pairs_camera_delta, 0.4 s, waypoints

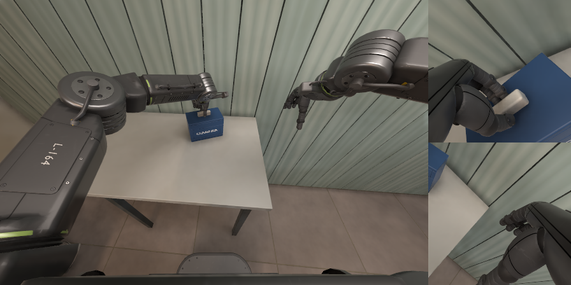R 237 -82 430, 0 67 74, 0 -74 67, 81, tips 13 -10 103, 18 89 104, 3 90 105, -11 90 102, -24 88 86. L -47 -139 664, 1 65 76, 30 72 -62, 13, tips 12 -24 104, 20 -49 106, 6 -50 105, -9 -36 47, -18 -35 43. Base. Camera 526, 0 -67 -74

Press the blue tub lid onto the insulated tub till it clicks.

R: position x=+0 y=+0 z=+0 rotation rx=+0.0 ry=+0.0 rz=+0.0 | L: position x=-1 y=-8 z=-11 rotation rx=+0.1 ry=-0.3 rz=+0.3 grip=+15 thumb thumb_x=+0 thumb_y=+9 thumb_z=+0 index index_x=-1 index_y=-11 index_z=+0 middle middle_x=+0 middle_y=-11 middle_z=+0 ring ring_x=+0 ring_y=+1 ring_z=+2 little little_x=+0 little_y=+1 little_z=+2 | base forward=+0 left=+0 turn_left=+0.0
